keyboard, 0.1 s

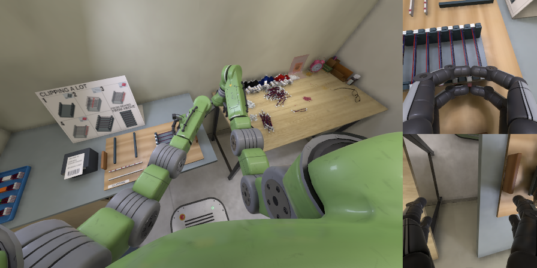R 74 606 512, -24 97 -8, -92 -25 -32, 126, tips 19 -79 144, 18 78 144, -18 79 144, -18 -78 144. L -152 653 417, -64 76 -11, -16 0 99, 0, tips 18 7 130, 18 -6 130, -18 -9 131, -18 9 131. Base. Camera 711, 0 85 53, 100 0 0

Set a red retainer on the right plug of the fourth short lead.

L> a1 w1
